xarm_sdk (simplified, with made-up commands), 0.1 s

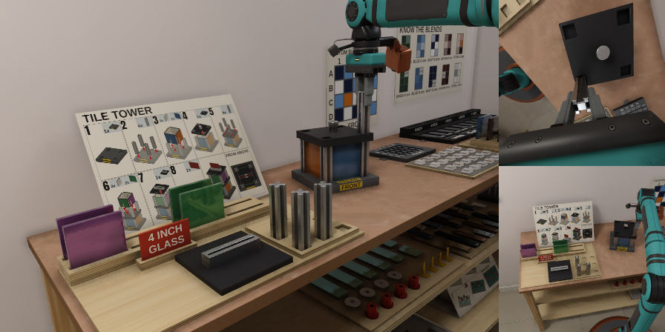R 636 -43 235, 0 1 -100, 99 -12 0, 24. Base. Camera -189 708 371, 87 -42 -27, -45 -89 -5
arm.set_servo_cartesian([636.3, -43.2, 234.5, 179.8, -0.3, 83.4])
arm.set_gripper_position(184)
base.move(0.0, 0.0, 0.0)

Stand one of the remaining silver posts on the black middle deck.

arm.set_servo_cartesian([636.3, -43.3, 229.9, 179.8, -0.3, 83.4])
arm.set_gripper_position(1)
base.move(-0.1, 0.0, 0.0)
